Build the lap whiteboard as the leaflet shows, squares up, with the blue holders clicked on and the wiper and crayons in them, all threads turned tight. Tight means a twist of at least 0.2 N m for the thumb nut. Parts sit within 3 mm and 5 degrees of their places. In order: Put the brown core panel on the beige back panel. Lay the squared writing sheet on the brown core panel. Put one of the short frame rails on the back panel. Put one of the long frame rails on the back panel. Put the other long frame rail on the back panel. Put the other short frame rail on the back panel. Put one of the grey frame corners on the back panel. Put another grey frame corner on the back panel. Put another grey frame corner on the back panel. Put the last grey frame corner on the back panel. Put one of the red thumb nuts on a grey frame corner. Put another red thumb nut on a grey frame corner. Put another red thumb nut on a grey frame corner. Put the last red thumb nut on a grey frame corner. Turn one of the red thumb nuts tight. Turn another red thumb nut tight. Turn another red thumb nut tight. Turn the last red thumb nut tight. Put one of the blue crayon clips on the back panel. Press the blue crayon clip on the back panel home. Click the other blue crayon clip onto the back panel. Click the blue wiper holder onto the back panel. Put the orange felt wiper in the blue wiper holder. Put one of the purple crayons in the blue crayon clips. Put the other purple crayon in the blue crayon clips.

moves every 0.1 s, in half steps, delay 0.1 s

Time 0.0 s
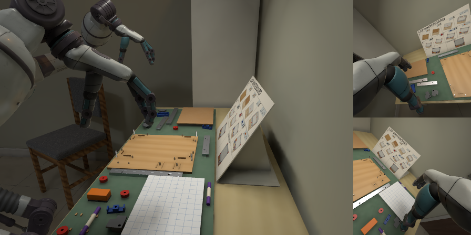C519 R465543378500600500598500518119t521486652i530630654m506630655e395554290 L452531529500600500402500482119t522514652i530370654m506370654e362523609

hold
B500501499
B500505496
B500510492
B501516487
B501521484
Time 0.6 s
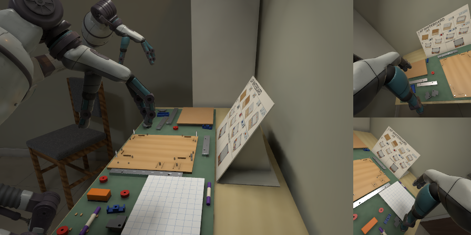C519 R464543378500600500599500516119t521486652i530630654m506630655e391554292 L453530529500600500401500483119t522514652i530370654m506370654e365523611

B501525480
B501529477
B501532474
B501535472
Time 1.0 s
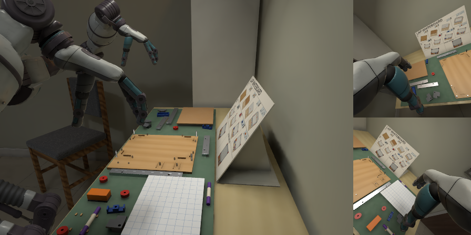C519 R458543379500600500599500510119t521486652i530630654m506630655e380554298 L456530531500600500401500489119t522514652i530370654m506370654e374523618

B502537470
B502539469
B502539468
B502539468
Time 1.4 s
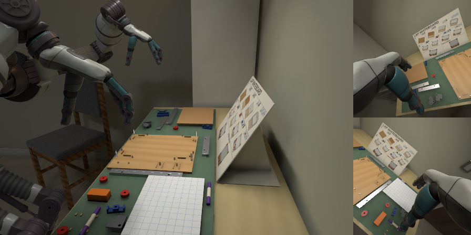C519 R450543382500600500600500502119t521486652i530630654m506630655e365554307 L462531533500600500400500498119t522514652i530370654m506370654e387523627

B502538469
B501537470
B501534472
B501531475
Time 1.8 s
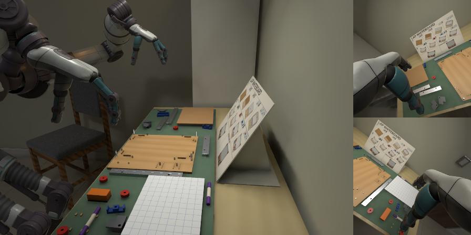C519 R443543384500600500600500493119t521486652i530630654m506630655e351554318 L467531534500600500400500507119t522514652i530370654m506370654e401523634

B501528478
B501524481
B501520484
B501515488
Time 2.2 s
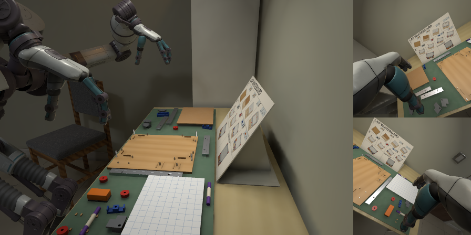C519 R437543387500600500599500487119t521486652i530630654m506630655e343554325 L471531535500600500401500513119t522514652i530370654m506370654e411523639

B500509492
B500504496
hold
hold
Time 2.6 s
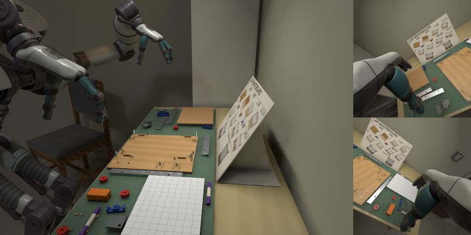C519 R436543388500600500599500485119t521486652i530630654m506630655e341554327 L472531535500600500401500515119t522514652i530370654m506370654e413523640

hold
hold
E501501
E509512
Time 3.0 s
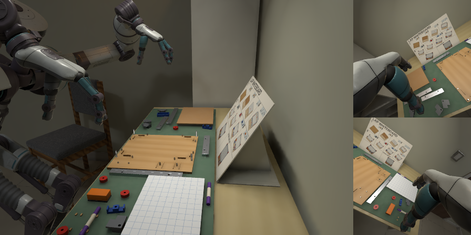C519 R436543388500600500599500485119t521486652i530630654m506630655e341554327 L472531535500600500401500515119t522514652i530370654m506370654e413523640

E522529
E530539
E526533
hold
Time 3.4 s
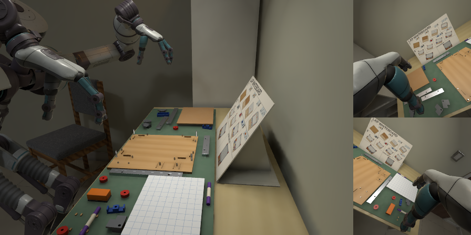C519 R436543388500600500599500485119t521486652i530630654m506630655e341554327 L472531535500600500401500515119t522514652i530370654m506370654e413523640

hold
hold
hold
hold
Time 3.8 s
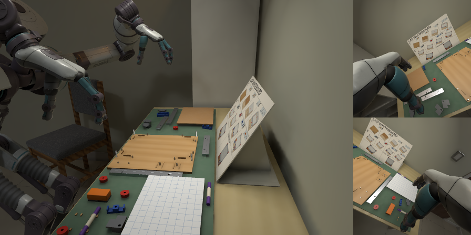C519 R436543388500600500599500485119t521486652i530630654m506630655e341554327 L472531535500600500401500515119t522514652i530370654m506370654e413523640

hold
R511506519500506502500t500501500i500499500m500499500e523498503 L512512510500496498500t500499500i500501500m500501500
R524514539501512504500t500504501i500496501m500495500e558500512 L523524523499490496500t500496501i500504501m500505500
R542522569501522508500t500508501i500492501m500492500e613518530 L542544538499484496500t500492501i500508501m500508500
R555528589501528510500t500510501i500490501m500490500e639516543 L556558551499480494500t500490501i500510501m500511500
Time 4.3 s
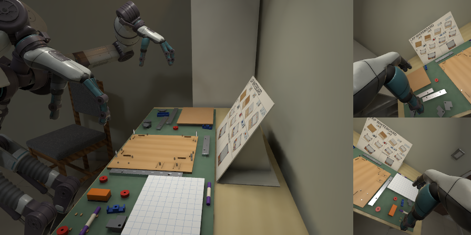C519 R440545394497600501597503476115t521490653i530625655m506626654e352555330 L476535539502600500400502508115t522510653i530375655m506374654e411525641

R563532600503530510500t500511500i500489500m500489500e641494553 L565566557499478492500t500489500i500511500m500511500
R563534600503532510500t500511500i500490500m500489500e622468549 L563568560501476490500t500489500i500510500m500511500
R561534602503534510500t500511500i500490500m500489500e612450549 L563568562501474490500t499489500i500510500m500511500
R563534604503534510500t500511500i500490500m500489500e607436554 L565570561501472490500t500489500i500510500m500511500
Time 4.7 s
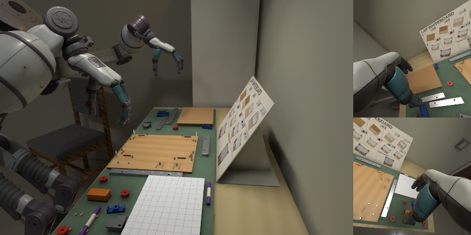C519 R452552415490599505589511455087t522504653i530611655m506612654e379550340 L490549551507600501401507492087t522496653i530389655m506388654e407531646

R566536608505534509500t500511500i500489500m500489500e601434558 L570574565501472490500t500489500i500511500m500511500
R568538608507536509500t500511500i500490500m500489500e598440567 L572576565503474490500t500489500i500510500m500511500
R566538608509536509500t500511500i500489500m500488500e591432572 L572576565503474490500t500489500i500511500m500511500
R566536608509536507500t500510500i500489500m500488500e584418577 L571572563504472487500t500490500i500511500m500511500
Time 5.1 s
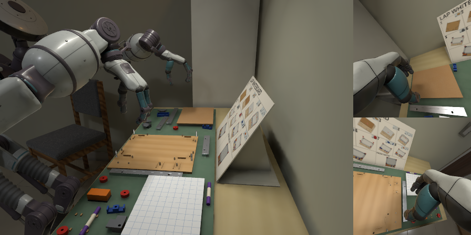C519 R466560438485598513573520435061t522517653i530598655m506598655e400537354 L505564564512599504405513473061t521483653i530402655m506402655e405536647

R564534606509534507500t500509500i500494500m500490500e574410578 L570574563504472487500t500491500i500506500m500506500
R564536606509534507500t500507500i500495500m500495500e569406587 L570574563505472489500t500493500i500505500m500505500
R564536606511536505500t500502500i500496500m500497500e562404592 L572574565505472489500t500498500i500504500m500504500
R564536606511536505500t500502500e554406599 L571574563505474489500t500498500
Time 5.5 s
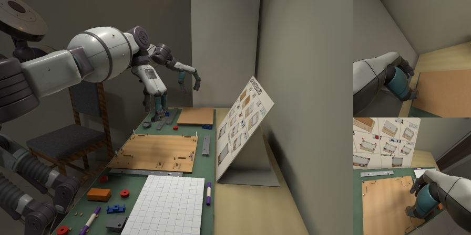C519 R479567460484596522553527420043t521526653i530590655m506589655e415518372 L519579578517598509413519455044t521474653i530410655m506410654e407542645

R564534606513536504500t500503499i500496499m500497499e557444605 L564568556505476491500t500496499i500505499
R564534606512536502500t500499500i500499500m500499500e559488605 L553560547505480491500t500501500i500501500
R564536608512536502500t500501500m500501500 L539546531505486493500t500499500
R564540608512536502500i500501500m500501500 L523534517503492495500
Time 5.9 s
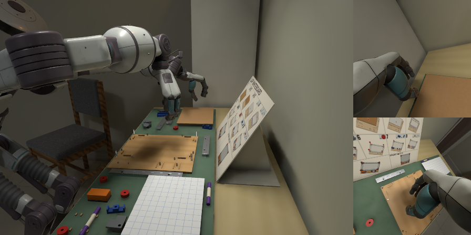C519 R493575482488594533530535411040t521527653i530588655m506588654e427512394 L530592588520597515421525444040t521473653i530413655m506412654e411546642

R562536608512534500500m500501500 L511514507
R562538606512534500500 L502508502500498498500
R560536609514536500500
R560538609514536498500
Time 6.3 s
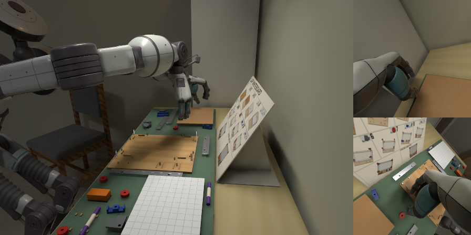C519 R506582504496590543507543410040t522528653i530588654m506588654e436520417 L532594589521597515423526442040t522472653i530412655m506412654e412547641

R557538601512534496500
R551536590512530496500
R535530564508520497500
R521522537506512497500
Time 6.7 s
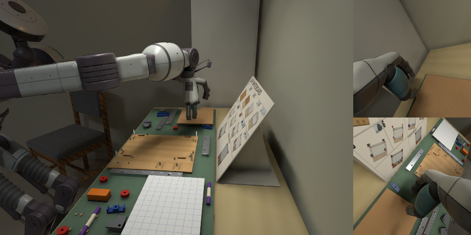C519 R517589523506587548489548413040t522528653i530588654m506588654e440527437 L532594589521597515423526442040t522472653i530412655m506412654e412547641

R510514517
hold
R500502502
hold
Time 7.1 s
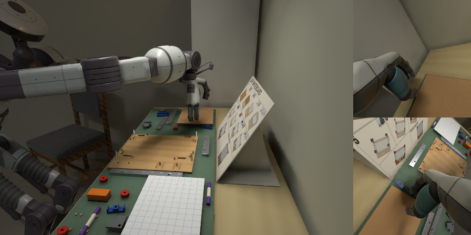C519 R518591525508587549487550414040t522528653i530588654m506588654e440528439 L532594589521597515423526442040t522472653i530412655m506412654e412547641

hold
hold
L500512500
L498524498
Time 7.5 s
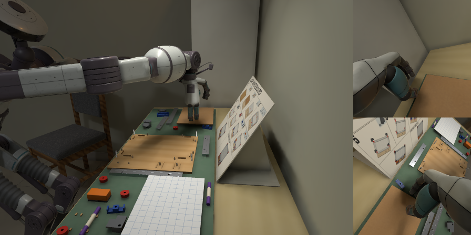C519 R518591525508587549487550414040t522528653i530588654m506588654e440528439 L532594589521597515423526442040t522472653i530412655m506412654e412548641

L498528498
L500522500
L500516502
L500512502
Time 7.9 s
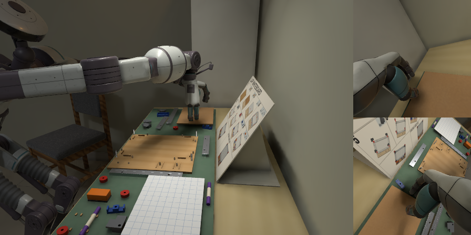C519 R518591525508587549487550414040t522528653i530588654m506588654e440528439 L532599589521597515422526442040t522472653i530412655m506412654e412550641

L500508502
L500508502
L500510502
L500510502
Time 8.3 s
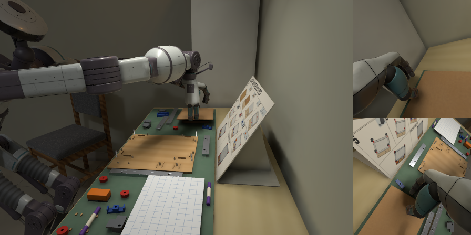C519 R518591525508587549487550414040t522528653i530588654m506588654e440528439 L532601589521597515423526442040t522472653i530412655m506412654e411550641

L500508502
hold
L500504502
hold
Lt499501501
hold
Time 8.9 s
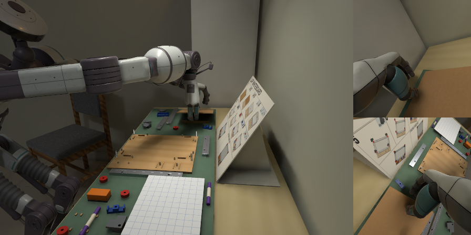C519 R518591525508587549487550414040t522528653i530588654m506588654e440528439 L532602589521597515422526442039t521471653i530412655m506412654e411550641

R502500500502502500500 Lt499502501
R503496506508502499500
R504492512516500500500
R503496518524500499500 Lt499503500
R503504520528500496500
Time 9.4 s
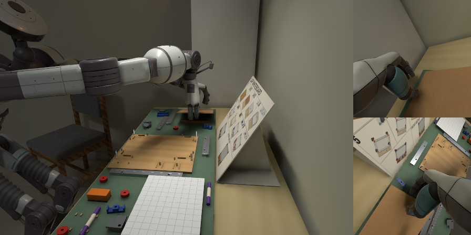C519 R519589527509581558487558420040t522528653i530588654m506588654e440530436 L532601589521597515423526442039t521471654i530412655m506412654e411550641

R503506522528500496500
R505502518524500497500 Lt500503500
R504496512516500498500 L500498500
R501490508 L500492500e502490500
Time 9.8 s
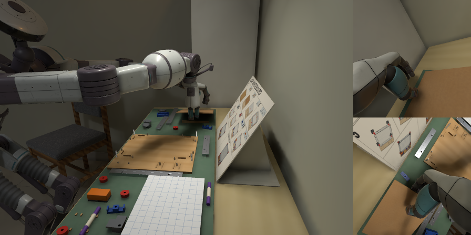C519 R519590531511571570489570430040t522528653i530588654m506588654e440535430 L532601589521597515422526442040t521472653i530412655m506412654e411550641

R501478506504500499500 L500482500t500503500
R501468508504500499500 L500470502t500500499
R501456510506500499500 L499452510t500498500
R502450516506500499500 L501436522502500502500
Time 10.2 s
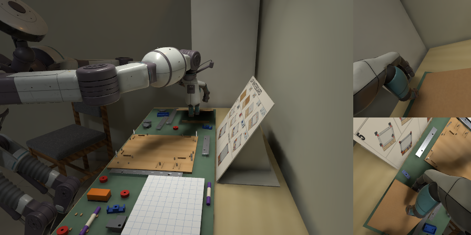C519 R520583533511569572489573432040t522528653i530588654m506588654e440533430 L532596590521597515422526442041t521474653i530412655m506412654e411548642

R503446520 L506434544
R501446524504500499500 L508444557e480476517
R504448526 L508466553e480478517
R504454526 L505478536e486486512
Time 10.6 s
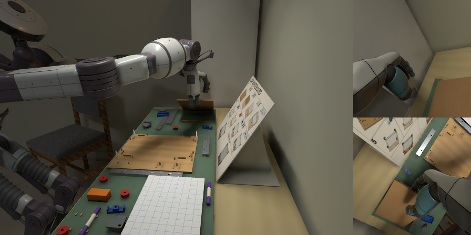C519 R520572538511567574489575434040t522528653i530588654m506588654e440528434 L533584600520597516422526442040t521472653i530412655m506412654e408543645

R503466522 L502494516e493500505
R505474518
R503486510
R501494504
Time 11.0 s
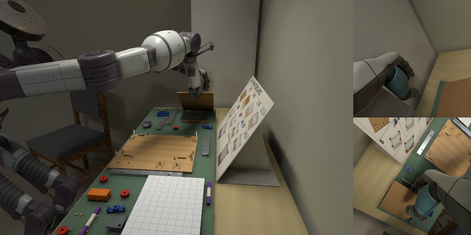C519 R521567541511567574489574434040t522528653i530588654m506588654e440524439 L533583602520597516422526443040t521472653i530412655m506412654e407543645

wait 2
Lm499499500
hold
Rt500501500i500499500m500499500
Rt500505500i500496500m500495500
Lm500499500
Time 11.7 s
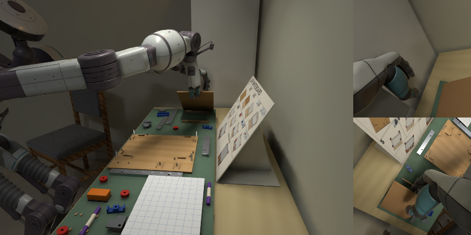C519 R521566542511567574489575434038t522529653i530587654m506587654e440524439 L534583602520597517422526443040t521472653i530412655m506412654e407543645

Ri500496500m500495500
Rt500504500i500496500m500495500
Ri500496500m500495500
Rt500504500i500496500m500495500
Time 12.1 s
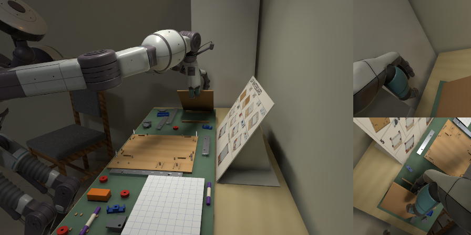C519 R521566542511567574489575434027t522534653i530582654m506581654e440524439 L533583602520596517422526443040t521472653i530412655m506412654e407543645

Rt500504500i500496500m500495500
Ri500496500m500495500
Rt499504500i500495500m500495500
Rt499504500i500495500m500495500
